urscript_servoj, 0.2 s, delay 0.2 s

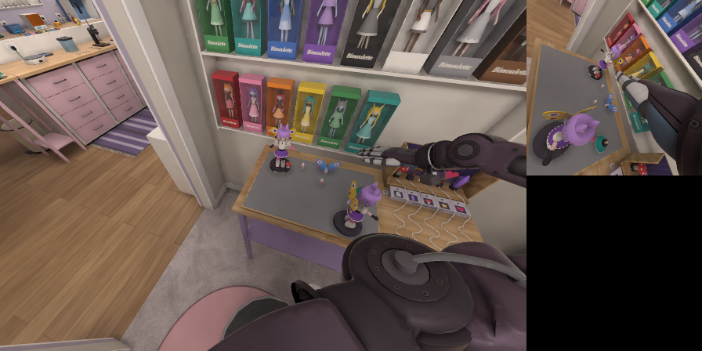R joints 67 132 -88 116 112 -31 -26, 231 -514 1101, 5 -6 -100, 100 -3 6, 25, tips 46 87 63, 22 121 82, 4 129 85, -15 121 82, -34 104 70. Torso joints 769. Base. Head -31 49. Camera 115 -43 1493, 56 -33 -76, -51 -86 0
servoj([1.1703, 2.3083, -1.5274, 2.0250, 1.9509, -0.5451, -0.4576])
rq_move(176)
set_thumb([0.046, 0.087, 0.063])
set_index([0.022, 0.121, 0.082])
set_middle([0.004, 0.129, 0.085])
set_ring([-0.015, 0.121, 0.082])
set_little([-0.034, 0.104, 0.070])
set_torso([0.769])
set_base([0.000, 0.000, 0.0000])
set_head([-0.5346, 0.8609])

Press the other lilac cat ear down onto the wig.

servoj([1.3609, 2.2294, -1.5488, 1.8498, 2.1528, -0.8922, -0.9240])
set_index([0.023, 0.120, 0.082])
set_little([-0.033, 0.104, 0.071])
set_base([0.000, 0.000, 0.0002])
set_head([-0.5368, 0.8606])
